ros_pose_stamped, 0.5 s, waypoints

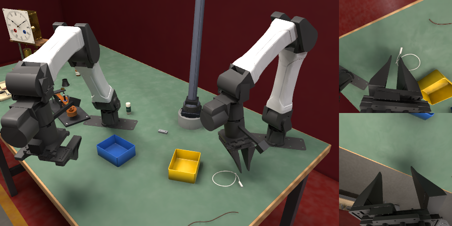R 398 -295 117, -7 -1 -100, -2 100 -1, 75. L 285 189 54, 7 19 -98, 41 -90 -15, 20. Camera 972 114 636, -84 -17 -52, -20 98 0
right_pose: {position: {x: 0.3984, y: -0.2952, z: 0.1168}, orientation: {x: 0.010, y: -0.999, z: 0.006, w: 0.035}}
right_gripper: {position: 0.0750}
left_pose: {position: {x: 0.2854, y: 0.1887, z: 0.0541}, orientation: {x: -0.973, y: -0.206, z: -0.052, w: 0.087}}
left_gripper: {position: 0.0200}

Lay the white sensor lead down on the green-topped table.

right_pose: {position: {x: 0.3984, y: -0.2951, z: 0.1168}, orientation: {x: 0.010, y: -0.999, z: 0.006, w: 0.035}}
left_pose: {position: {x: 0.2675, y: 0.1940, z: 0.1092}, orientation: {x: -0.974, y: -0.204, z: -0.054, w: 0.087}}
